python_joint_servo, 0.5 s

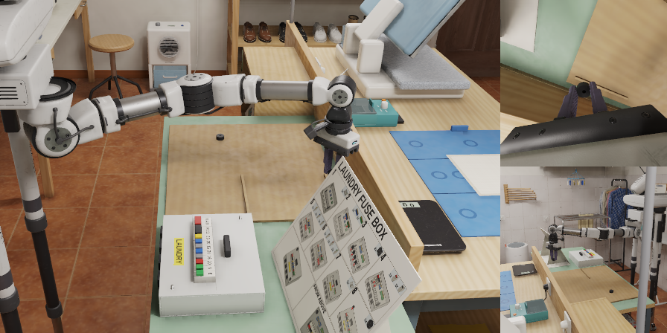R joints -26 95 86 47 89 96 122, 927 33 134, 1 0 -100, -61 80 -1, 23. Torso joints 657. Base. Camera 555 -1221 881, 11 86 -50, 99 -10 4
arm.servo_j([-0.457, 1.667, 1.497, 0.815, 1.557, 1.676, 2.129])
arm.gripper.move(0.023)
torso.move(0.657)
base.move(0.000, 0.000, 0.000)

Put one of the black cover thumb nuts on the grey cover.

arm.servo_j([-0.511, 1.653, 1.463, 0.945, 1.575, 1.694, 1.238])
arm.gripper.move(0.000)
